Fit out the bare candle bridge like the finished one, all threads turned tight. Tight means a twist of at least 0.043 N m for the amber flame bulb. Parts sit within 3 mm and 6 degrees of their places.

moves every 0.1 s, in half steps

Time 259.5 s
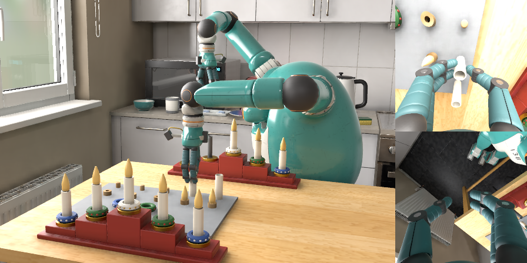C511 R508553713500600501555500417034t500474646i512524646m488525647e531487783 L499599582500600500523500597016t500517646i512485647m488483647e563534546

Lt500499499i500502499m500501499
Lt500496498i500503498m500503498
Lt500494497i500504498m500504498
hold
L500498500
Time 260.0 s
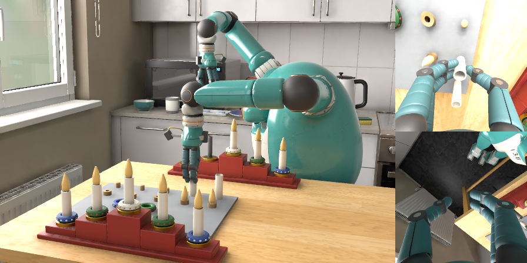C511 R508553713500600501555500417034t500474646i512524646m488525647e531487783 L499599582500600500523500597013t500516645i512487647m488484646e563534546

L500486500
L500470500
L502444504
L503420512
L507408530
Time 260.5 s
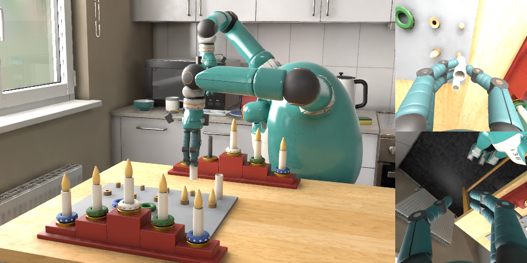C511 R508553713500600501555500417034t500474646i512524646m488525647e531487783 L500585584500600500523500597013t500516645i512487647m488484646e564530546

L513408550500500500500
L518420576
L522434594e460472523
L525450606
L527464613
